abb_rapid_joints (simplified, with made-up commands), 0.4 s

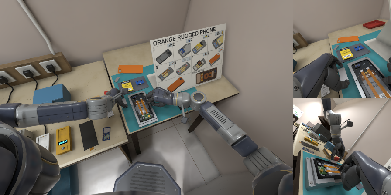R joints 49 39 -89 81 120 -48 -89, 444 40 42, 9 66 -75, 10 74 67, 0, tips 21 44 80, 17 48 125, 6 43 74, -10 40 66, -22 39 60. L joints 62 71 -122 118 11 -61 122, 453 165 29, 20 -37 -91, -88 -47 0, 29, tips 15 -16 124, 15 -77 125, 6 -43 74, -10 -41 66, -21 -39 59. Torso joints 554. Base. Head 6 56. Camera 104 8 603, 55 6 -83, 11 -99 0
T_ROB_R: MoveAbsJ [48.8,38.6,-88.8,80.8,119.6,-47.7,-88.7], v10, fine, tool0;
T_ROB_R: g_MoveTo 0.0;
T_ROB_R: Set_thumb [21.1,44.3,80.1];
T_ROB_R: Set_index [17.4,48.3,124.7];
T_ROB_R: Set_middle [5.8,43.4,74.1];
T_ROB_R: Set_ring [-10.2,40.3,66.1];
T_ROB_R: Set_little [-22.3,38.7,59.9];
T_ROB_L: MoveAbsJ [62.2,71.0,-121.7,117.6,11.0,-60.5,121.6], v10, fine, tool0;
T_ROB_L: g_MoveTo 29.0;
T_ROB_L: Set_thumb [15.2,-16.3,124.3];
T_ROB_L: Set_index [15.0,-77.4,125.4];
T_ROB_L: Set_middle [6.5,-43.4,74.3];
T_ROB_L: Set_ring [-9.5,-40.5,66.4];
T_ROB_L: Set_little [-21.0,-38.8,59.3];
Set_torso [554.4];
Set_base [0.0,0.0,0.0];
Set_head [6.1,56.1];

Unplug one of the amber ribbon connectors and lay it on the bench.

T_ROB_R: MoveAbsJ [48.7,38.6,-88.8,80.7,119.7,-47.7,-88.8], v10, fine, tool0;
T_ROB_R: Set_thumb [21.0,43.7,80.7];
T_ROB_R: Set_index [17.5,48.6,124.7];
T_ROB_R: Set_middle [5.8,42.9,74.6];
T_ROB_R: Set_ring [-10.2,40.3,66.0];
T_ROB_R: Set_little [-22.3,38.7,59.8];
T_ROB_L: MoveAbsJ [56.8,70.8,-118.1,120.1,13.4,-67.5,122.7], v100, fine, tool0;
T_ROB_L: g_MoveTo 58.3;
T_ROB_L: Set_thumb [15.1,2.5,124.3];
T_ROB_L: Set_index [14.9,-97.4,125.5];
T_ROB_L: Set_middle [5.7,-43.4,74.6];
T_ROB_L: Set_ring [-9.6,-40.7,66.5];
T_ROB_L: Set_little [-20.6,-38.5,58.9];
Set_base [0.1,0.0,0.0];
Set_head [5.9,56.0];
